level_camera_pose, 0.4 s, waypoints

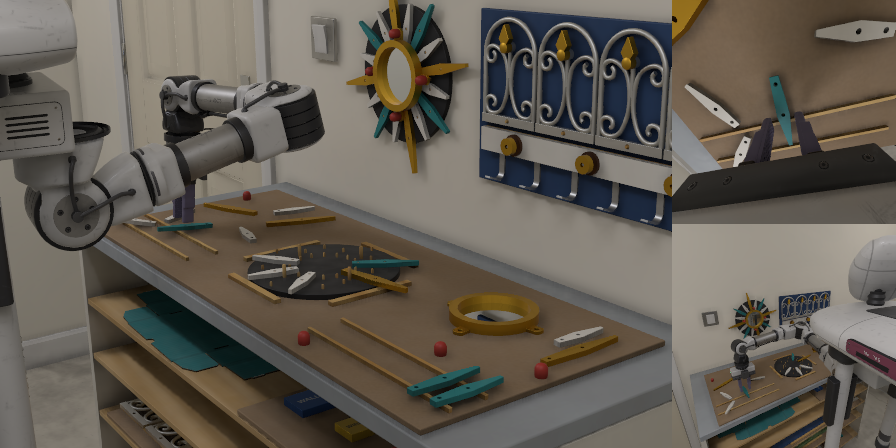R -299 524 1836, -6 100 -3, 53 1 -85, 31. Base. Camera 569, -1 29 96, 100 3 0
R425631709494600497553501415031 B500500500

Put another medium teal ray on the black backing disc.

R426635709491599495553500415031
